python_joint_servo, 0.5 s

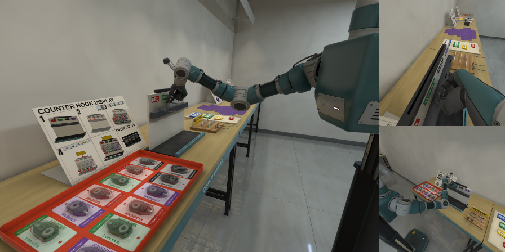R joints 58 36 -33 81 9 -108 123, 677 -378 246, 56 -5 -83, -26 -96 -12, 9, tips 15 30 124, 15 63 125, 7 45 62, -10 42 56, -22 42 51. Torso joints 712. Base. Camera 400 585 400, 16 -94 -28, -98 -18 2
arm.servo_j([1.007, 0.631, -0.576, 1.412, 0.160, -1.884, 2.138])
arm.gripper.move(0.009)
arm.move_thumb(0.015, 0.030, 0.124)
arm.move_index(0.015, 0.063, 0.125)
arm.move_middle(0.007, 0.045, 0.062)
arm.move_ring(-0.010, 0.042, 0.056)
arm.move_little(-0.022, 0.042, 0.051)
torso.move(0.712)
base.move(0.000, 0.000, 0.000)

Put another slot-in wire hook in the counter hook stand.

arm.servo_j([1.020, 0.612, -0.645, 1.383, 0.094, -1.895, 2.120])
arm.gripper.move(0.000)
arm.move_thumb(0.017, 0.048, 0.118)
arm.move_index(0.018, 0.044, 0.119)
arm.move_ring(-0.011, 0.042, 0.056)
